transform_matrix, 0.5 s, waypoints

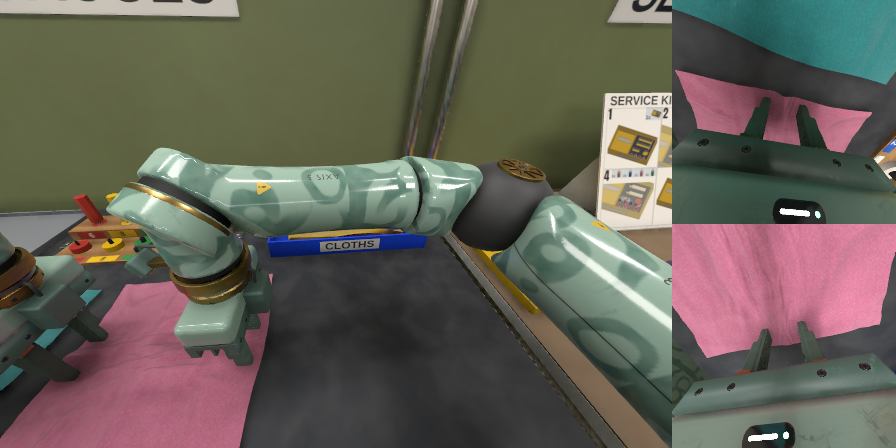R 459 95 14, 0 -1 -100, 100 -2 0, 37. L 462 307 14, 0 0 -100, 100 -2 0, 37. Base. Head -6 36. Camera 291 -9 317, 81 -8 -58, -10 -100 0
right matrix: 0.020 1.000 0.001 0.459 1.000 -0.020 -0.005 0.095 -0.005 0.001 -1.000 0.014; gripper: 0.037
left matrix: 0.016 1.000 0.002 0.462 1.000 -0.016 0.001 0.307 0.001 0.002 -1.000 0.014; gripper: 0.037
base: 0.000 0.000 0.000
head: -0.098 0.620

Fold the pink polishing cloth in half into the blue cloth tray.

right matrix: 0.020 1.000 0.001 0.459 1.000 -0.020 -0.005 0.095 -0.005 0.001 -1.000 0.013; gripper: 0.032
left matrix: 0.016 1.000 0.001 0.462 1.000 -0.016 0.001 0.307 0.001 0.001 -1.000 0.011; gripper: 0.033
